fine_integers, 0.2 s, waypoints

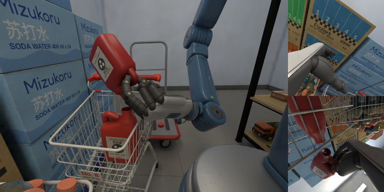R 483 -55 708, 65 -41 64, 63 77 -15, 14, tips 21 50 176, 33 88 177, 8 83 177, -14 61 79, -31 60 72. L 595 204 1005, 41 -80 -44, -88 -48 5, 136, tips 21 15 175, 30 -148 177, 6 -149 178, -18 -150 173, -40 -147 146. Camera 418 355 810, 7 -93 -35, -100 -6 -3
48267,-5483,70801,1641,8757,-7040,1401,2141,5041,17600,3315,8823,17676,822,8320,17714,-1415,6064,7902,-3131,5962,7181,59455,20361,100481,19663,-11278,11859,13630,2130,1545,17529,2994,-14849,17697,563,-14903,17791,-1782,-14993,17261,-3988,-14705,14585

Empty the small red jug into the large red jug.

49207,-6246,71053,1926,10159,-6757,13,2358,7893,16496,3122,7283,17119,738,6573,16775,-1467,6033,7942,-3072,5958,7183,59422,20320,100496,19677,-11286,11863,13630,2128,1542,17530,2995,-14843,17699,563,-14896,17792,-1783,-14992,17261,-3989,-14701,14587
